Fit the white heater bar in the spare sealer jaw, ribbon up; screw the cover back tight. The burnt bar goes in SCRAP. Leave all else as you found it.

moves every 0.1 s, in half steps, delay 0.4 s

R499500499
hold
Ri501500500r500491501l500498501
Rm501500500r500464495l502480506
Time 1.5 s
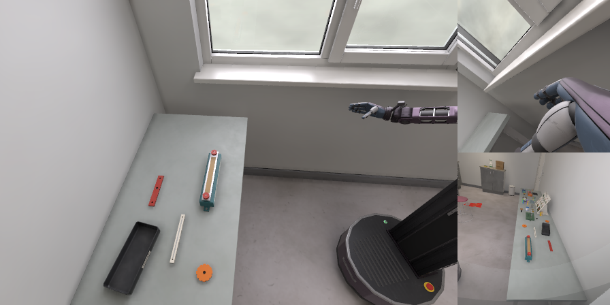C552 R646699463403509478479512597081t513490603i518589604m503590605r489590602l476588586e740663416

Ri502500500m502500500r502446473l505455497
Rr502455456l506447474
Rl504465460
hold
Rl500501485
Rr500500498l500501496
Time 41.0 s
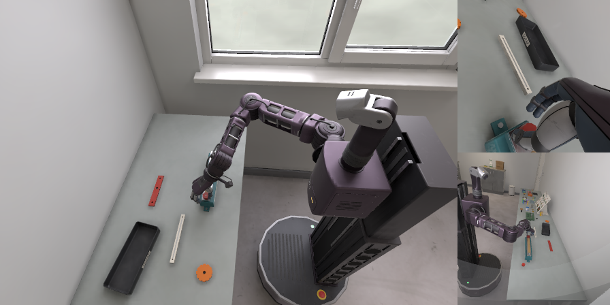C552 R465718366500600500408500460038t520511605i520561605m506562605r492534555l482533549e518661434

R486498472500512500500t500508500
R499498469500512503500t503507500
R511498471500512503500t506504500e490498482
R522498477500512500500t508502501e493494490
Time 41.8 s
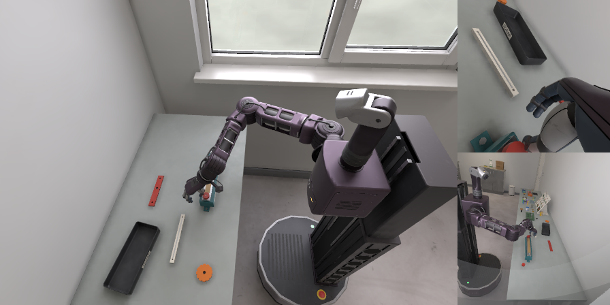C552 R459717363499600500403499474026t507523603i520561605m506562605r492534555l482533549e513661428

R511502533501512499500t497487501
R497502535501512499500t493489501
R483502532500512500500t492493500
R472500523501512501500t491500500
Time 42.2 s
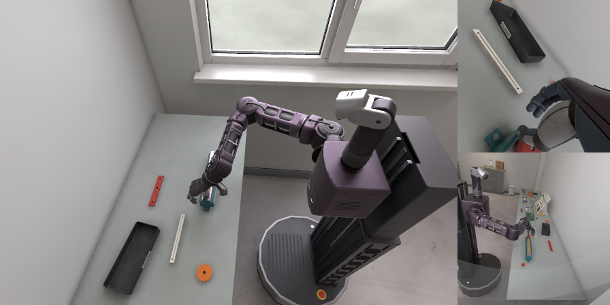C552 R464717363499600500402499482025t519524604i520561605m506562605r492534555l482533549e514661430

R467500508501510501500t489506499
R469498493501510501500t491512499
R477498478500512500500t496514499
R489498470500512500500t502514500
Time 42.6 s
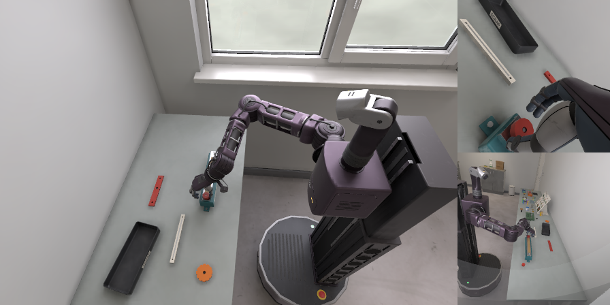C552 R464717369500600500400500490044t518505605i520561605m506562605r492534555l482533549e516661432

R502498469500512500500t506512500e483496469
R517498471500512500500t509507501e487486477
R528500480501512501500t509501501e492484485
R534502493501512501500t508497501e496478496
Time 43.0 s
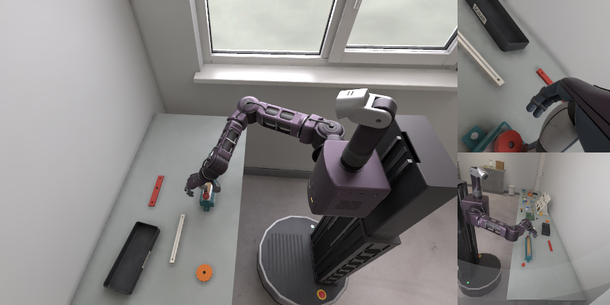C552 R458717367500600500400500499033t503516603i520561605m506562605r492534555l482533549e513662427

R536502508500512500500t506492502
R540502518500512500500t502489502
R536502522500510500500t498486502
Rt494487502
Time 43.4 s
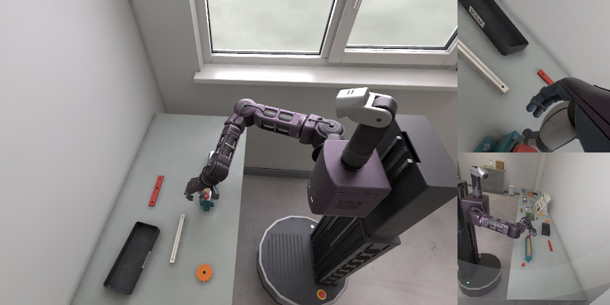C552 R461717363500600501400500506021t512528603i520561605m506562605r492534555l482533549e511659424

Rt492491501
R503500500t495498500
Rt498502500
R500498500
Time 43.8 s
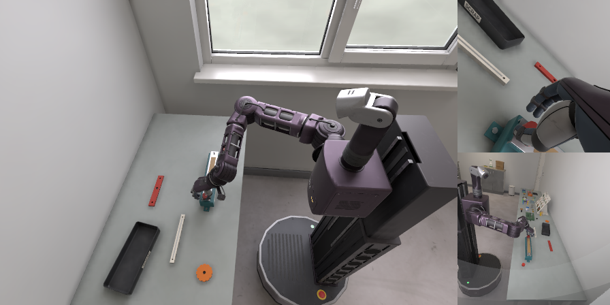C552 R467717366499600500401499513032t517517605i520561605m506562605r492534555l482533549e512658427

R489498512t500503500l500500501
R478498523
R470498524
R467500517t499506499
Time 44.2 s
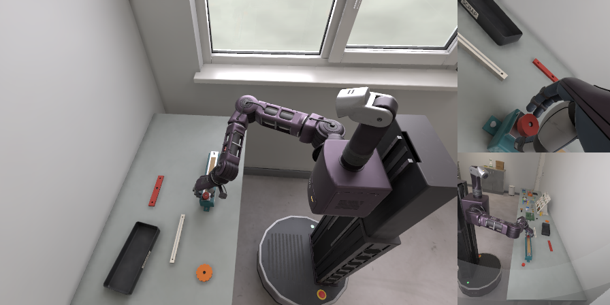C552 R467717367500600500401500513033t513515605i520561605m506562605r492534555l482533549e513658427

R465500500t500509499
R468500486t502510499
R479498471500500500500t504510499
R492498464t506507499
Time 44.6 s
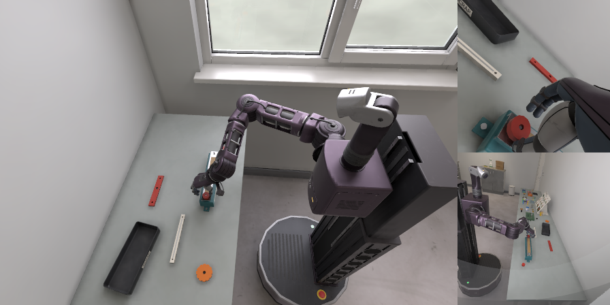C552 R463717371500600500401500513039t510510605i520561605m506562605r492534555l482533550e514658429

R508498464t507503500
R520500471t505499500
R529500482t503497501
R533500495t501495501
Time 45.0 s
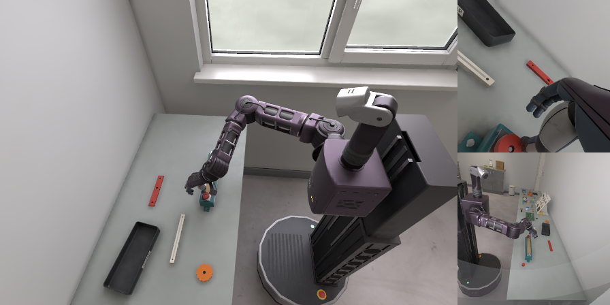C552 R458717369500600500401500513027t509521603i520561605m506562605r492534555l482533550e511658424

R531500510t499493502
R526500523t496491502
R512500532t493490501
R497502535t491492501
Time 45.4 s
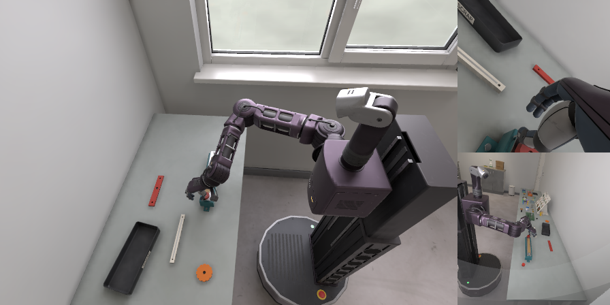C552 R461717364500600500401500513024t517525603i520561605m506562605r492534555l482533550e511659423

R481502530t489497500
R471500521t489504499
R466498504t493510499
R470498487t497511499
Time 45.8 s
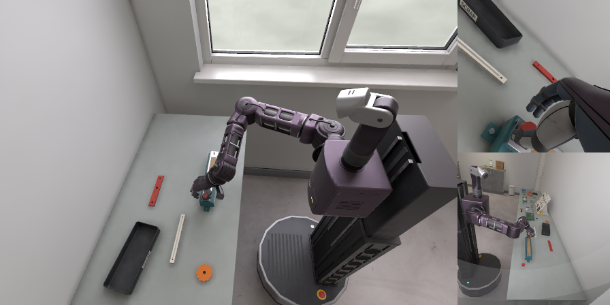C552 R465717367500600500401500513036t520512605i520561605m506562605r492534555l482533550e513659428

R482500474t501509499
R493500468t504507500
R506498468t507503500
R519498470t508500501
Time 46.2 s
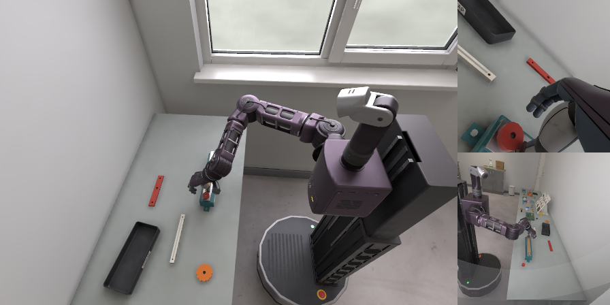C552 R460717371500600500401500513036t507512604i520561605m506562605r492534555l482533550e513659427

R529500479t508496501
R536502492t507492502
R535502509t505488502
R529502523t500486503
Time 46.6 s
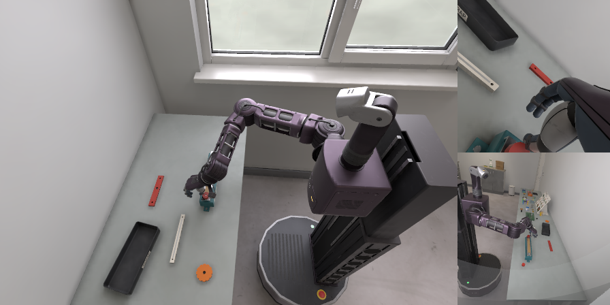C552 R459717366500600500401500513024t507525603i520561605m506562605r492534555l482533550e511660423

R514502533t496486502
R498502537t493490501
R483500532t491496500
R472500520t490503500
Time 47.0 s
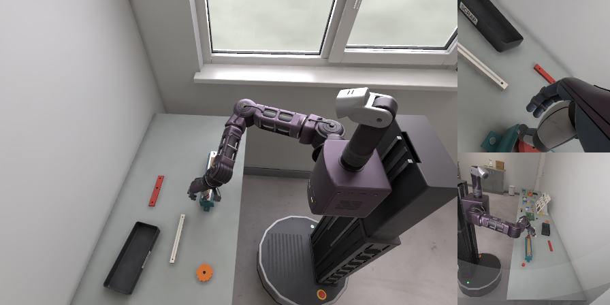C552 R464717364500600500401500513025t520523603i520561605m506562605r492534555l482533550e512660425

R467498502t491509500
R468498488t494513500
R477498475t499515499
R489498467t505514499
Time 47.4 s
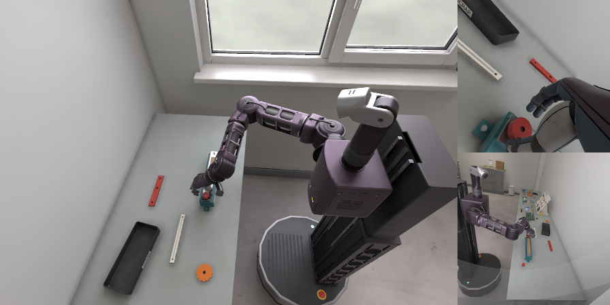C552 R464717370500600500401500513045t516504605i520561605m506562605r492534555l482533550e514660429

R506500465t509511500
R519500467t511505500
R531500480t510499501
R536500495t506495501
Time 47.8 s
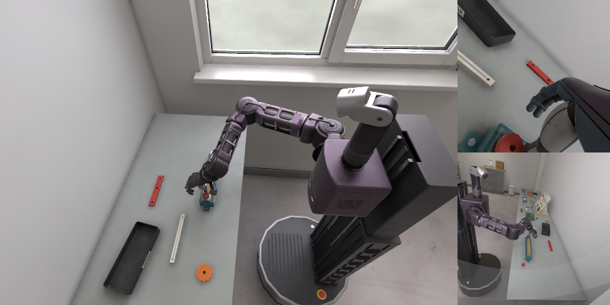C552 R458717369500600500401500513033t503515604i520561605m506562605r492534555l482533550e512660425

R538500512t502493501
R539500519t498497501i500496500m500496500
R529500517t495503500i500497500m500497499l500500499
R515498508t495514497i500494499m500494498r500500498l500500498
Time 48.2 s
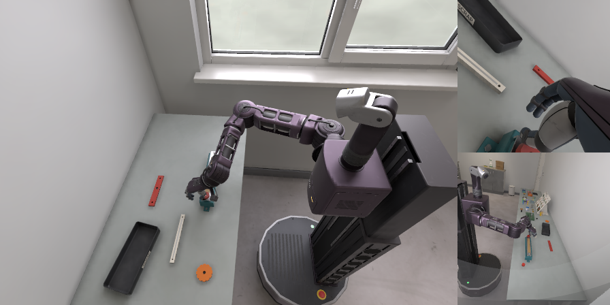C552 R462717363500600500401500513023t516526603i520561605m506562605r492534555l482533550e511661424

Rt498521494i499492498m499492497
R500498497t500521493m499492497r500500497l501500498
Rt500517495l501500498
Rt501519494i499492498m500492497r500500498
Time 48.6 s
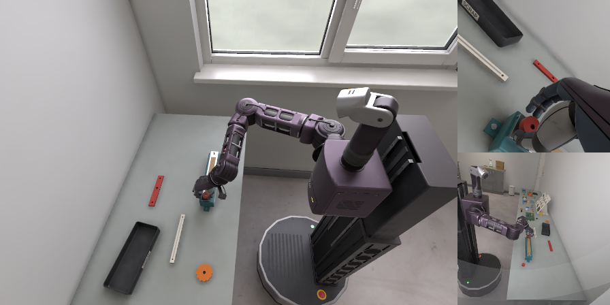C552 R468717367500600500401500513024t515522604i520558605m506558605r492534555l482533549e513661427

Rm500491497r500500498l500500498
R499498499500476500500t501521493i499491497r500500498l500500498
R499498499500430500500r500500498
R500498500500396500500
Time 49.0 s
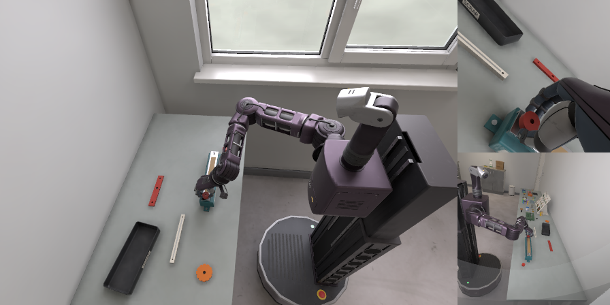C552 R468717366500600500401500513021t514524604i520557605m505557604r492534552l483533547e513661427

R500498500500384500500t502521493i499492498r500501498l500500498
R499496499499400501500i499491498
R497490497498440504500l500501498
R497488497r499501499
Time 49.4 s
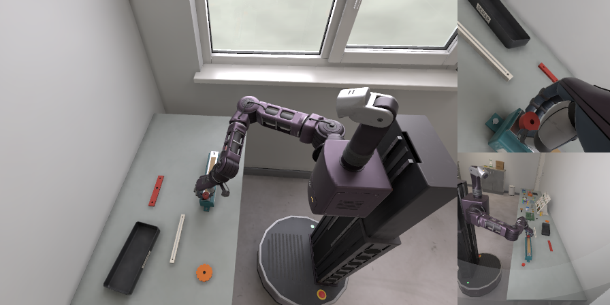C552 R468717366501600500401501485020t514524604i520556604m505557604r492534550l482533545e517660434

hold
R499494499500498500500
hold
R499496499500500500500r500501499l500501500
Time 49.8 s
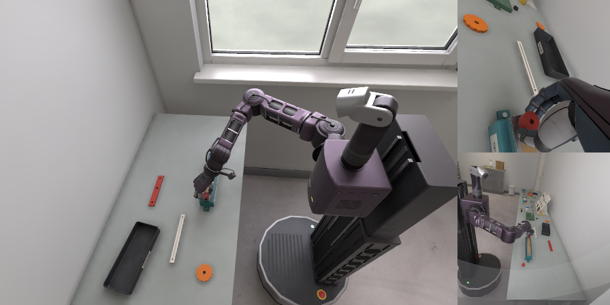C552 R468716367500600500423500436020t515524604i520557605m505557604r492534548l482534543e520658438

hold
hold
hold
R499486496
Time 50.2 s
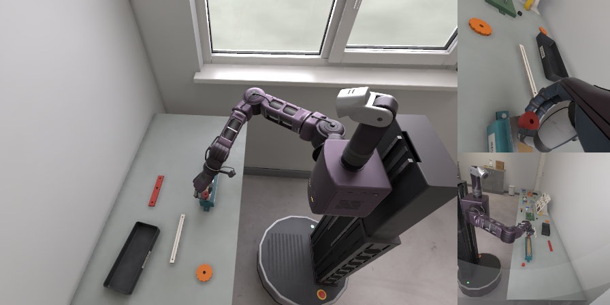C552 R468715367500600500424500435020t515524604i520556605m505557604r491535548l482534543e520658438

R502476493
R511468471499508501500
R524474443500518500500
R535496420500524500500
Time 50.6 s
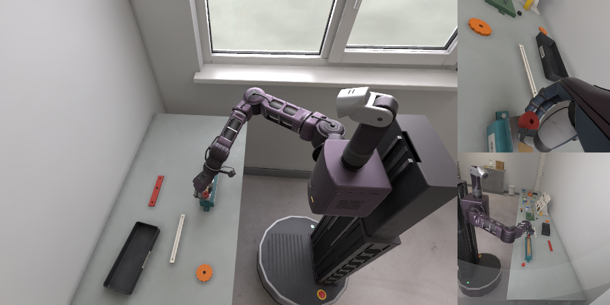C552 R468715367500600500424500435020t515524604i520556605m505556604r491536547l482535543e520657438

R540524413501528501500
R534562430501528501500
R522584453500528500500e475562448
R511586477500520500500e486556464
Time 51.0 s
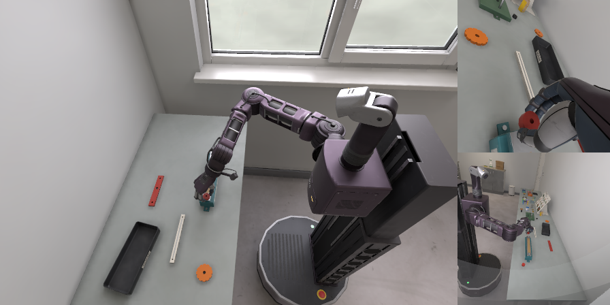C552 R472711358500600500418500443020t515524604i520557605m505557604r491536547l482535543e517656433

R505570490499512501500
R503548497
R504530499500502500500t500516495i499493498m500493498
R501514499t500505499i499497500m500498500
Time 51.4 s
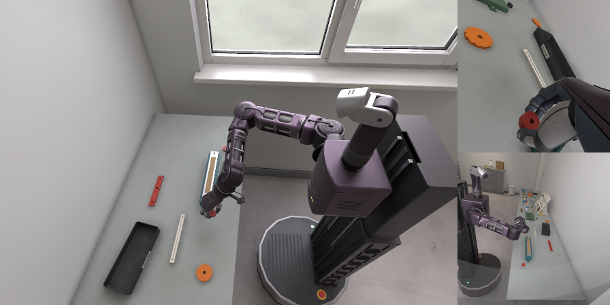C552 R476725348500600501409500458020t515524604i520557605m505557604r491536547l482535543e511666423

Rt500499500i500501500m500501500
Rt500497500i500503500m500503500
Rt500495500i500505500m500505500
Rt499493500i500506500m500506500r500500503l501498502
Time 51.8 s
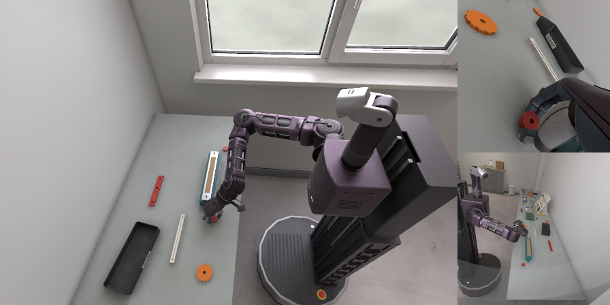C552 R476732348499600500408499460021t515524604i520557605m504557605r491536547l482535543e511671422

Ri500504500m501504500r500499503l500499502
Rt499497500m501501500r500498506l500498505
Rt499499500l500499504
Rt499500500r500500503l500500502
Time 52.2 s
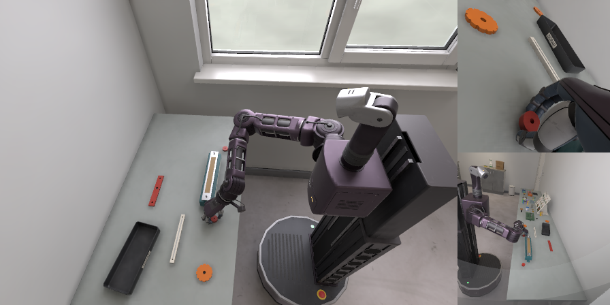C552 R476732348499600500408500460030t514519604i520562605m505562605r491536547l482535543e511671422

Rr500500502l501500501
Rr500500502l501500501
hold
Rl500500501
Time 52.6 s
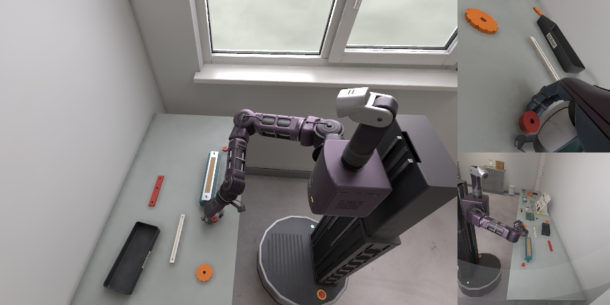C552 R476732348499600500408500460035t513516604i520564605m505563605r491534554l482533548e511671422

R501492499r500500501l500500501
R501478499l500500501
R501456501500504500500t500494500i500505500m500506500
R500434506500508500500
R499422523500516500500
R495418548500524500500e512442532
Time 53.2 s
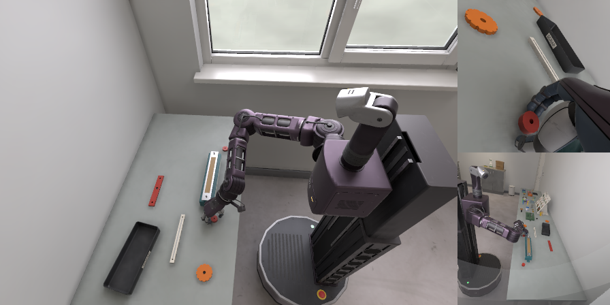C552 R476729348499600500408499460035t513515604i520564605m505563605r492534555l482533550e511670422

R492430575500530500500
R491450594500532500500
R489472607501532499500
R490488611501532499500
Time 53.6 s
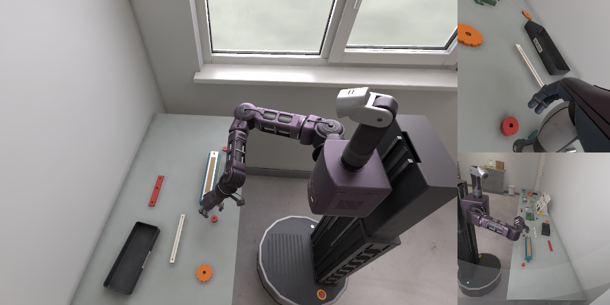C552 R476717352499600500405499469046t513510604i520568605m506569605r492534556l482533550e512662426

R487498611500532500500
R488506610500532500500
R489514599501528499500
R493524576501520499500
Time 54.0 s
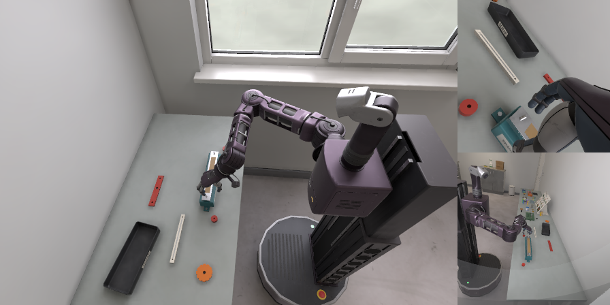C552 R473710375500600500400500493046t513510604i520568605m506569605r492534556l482533550e521658438

R496522549503512500500
R499514523501506501500
hold
hold
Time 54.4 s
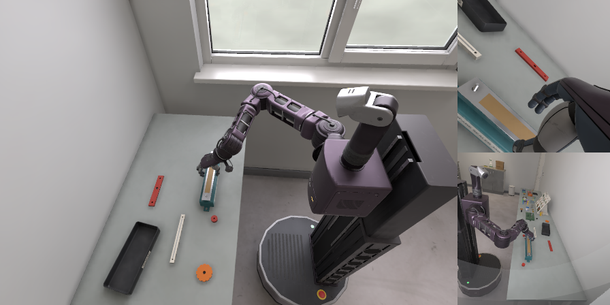C552 R472712392500600500400500508046t513510604i520568605m506569605r492534556l482533550e530660448

hold
R502514496
R502528496t500506500i500495500m500495500e489480494
R500536497
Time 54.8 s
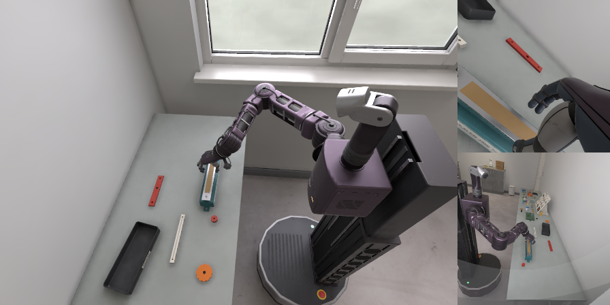C552 R471714395500600500401500511046t513510604i520568605m506569605r492534556l482533550e532661449

R499530499500500500500i500495500
R501520499t500504500i500495500m500495500
R501508499t499500500i500495500m500496500
Rt500499500i500495500m500496500
Rt500502500i500499500m499500500
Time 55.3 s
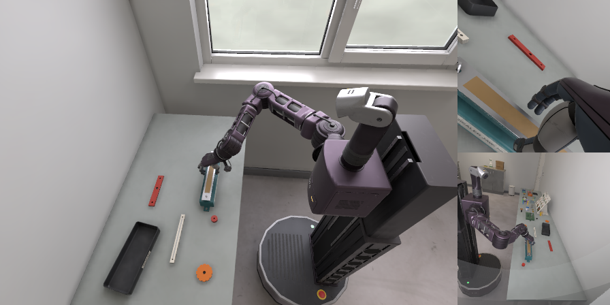C552 R471720394500600500401500511037t513515604i520564605m505564605r492534556l482533550e530659448

Rt501508499i499499500m500499500r500500499l500500499
Rt501514498i499497499m500498499r500500497l501500498
Ri499496499m500496499
R501496499t501513498i500493499m500493499l501500498
